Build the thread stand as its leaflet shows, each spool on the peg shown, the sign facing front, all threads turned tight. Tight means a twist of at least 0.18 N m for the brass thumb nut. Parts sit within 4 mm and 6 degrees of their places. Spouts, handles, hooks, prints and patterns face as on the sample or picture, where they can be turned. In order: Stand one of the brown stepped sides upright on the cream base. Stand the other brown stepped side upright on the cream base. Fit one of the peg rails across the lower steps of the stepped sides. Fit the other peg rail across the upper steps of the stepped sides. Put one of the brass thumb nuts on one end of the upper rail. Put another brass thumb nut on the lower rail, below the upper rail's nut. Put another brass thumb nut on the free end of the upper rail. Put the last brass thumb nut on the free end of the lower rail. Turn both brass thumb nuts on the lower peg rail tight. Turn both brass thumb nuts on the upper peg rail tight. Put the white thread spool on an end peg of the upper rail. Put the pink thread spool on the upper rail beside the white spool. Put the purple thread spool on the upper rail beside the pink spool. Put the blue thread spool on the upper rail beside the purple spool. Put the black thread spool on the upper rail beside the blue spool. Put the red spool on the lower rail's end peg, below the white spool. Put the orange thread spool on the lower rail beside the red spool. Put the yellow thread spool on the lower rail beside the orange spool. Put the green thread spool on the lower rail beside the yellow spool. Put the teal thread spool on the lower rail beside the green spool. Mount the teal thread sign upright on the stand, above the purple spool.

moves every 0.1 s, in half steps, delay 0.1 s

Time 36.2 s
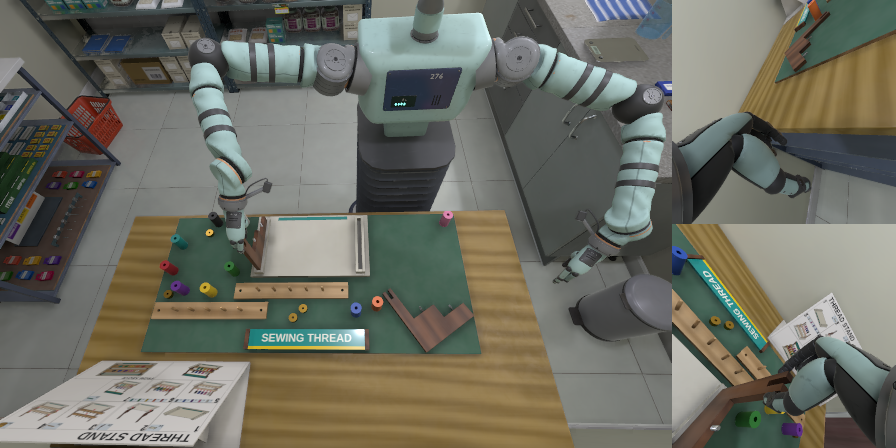C561 R429675333485599499499499400017t512518604i512558605m505537552e416608425 L646711324500600500566500575034t513492605i513429606m505463562e674635404

R500496503t500491500i500511500m500499505
Rt500490500i500513500
Ri500509500m500500505
R500494503m500500505 L494498500
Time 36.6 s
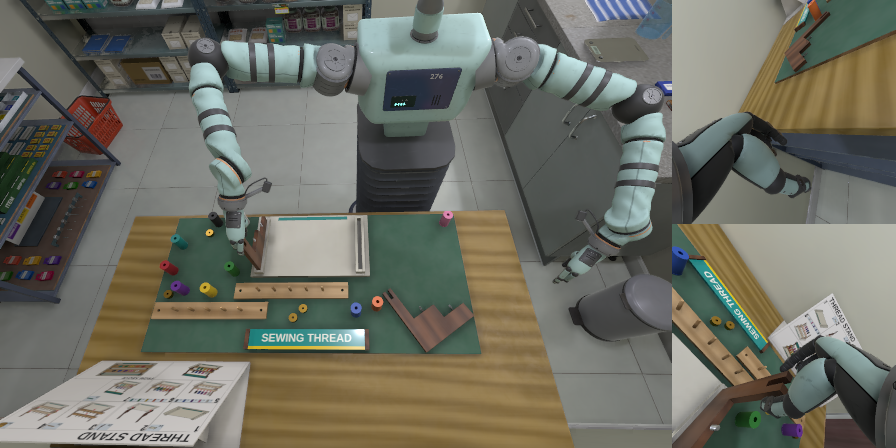C561 R429675334485599499500499400028t512511604i512567605m505536556e416608425 L646711324500600500566500575034t513492605i513429606m505463562e674635404

R500478503t500499500m500500505 L475498497500502500500
R500458503 L451496492500504500500
R503434509500502497500 L427496487500504500500
R509422521500504497500 L411496485500506500500
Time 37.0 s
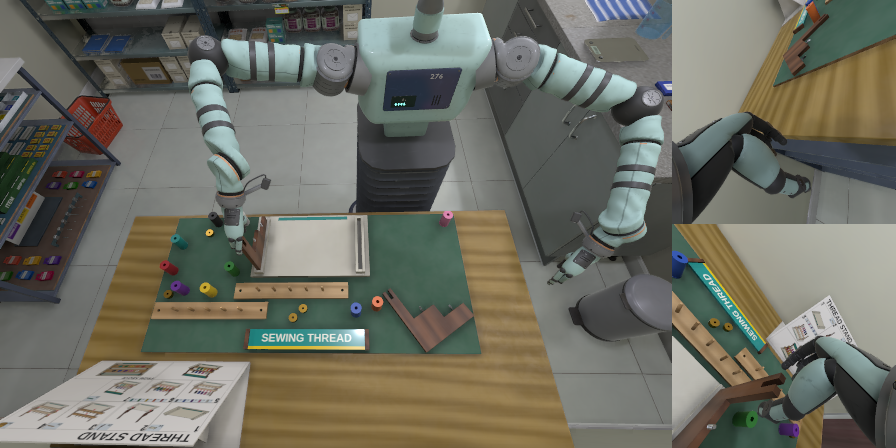C561 R429671334485599499500499400034t512507604i512571605m505536562e416607426 L641711322500600500567500574034t513492605i513429606m505463562e673635402

R522432546500506494500 L401496484500508500500
R532452571499510490500 L397498482500506500500e463498447
R538478586500514489500 L396498483500506500500
R539502590502514487500 L396496481499508501500
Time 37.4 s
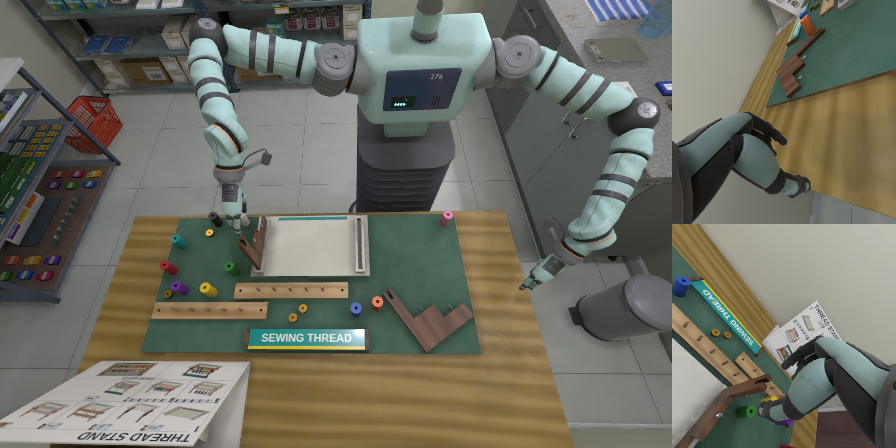C561 R433657343490599499495498400034t512507604i512571605m505537562e417602437 L619711318500600501570499571034t513492605i513429606m505463562e666636392

R536512581502512487500 L396496481497508500500
R532512569502510490500 L396496481499506499500
R524510551502508493500 L396498481500506500500
R516508534502504493500 L396498481500508500500e432508452
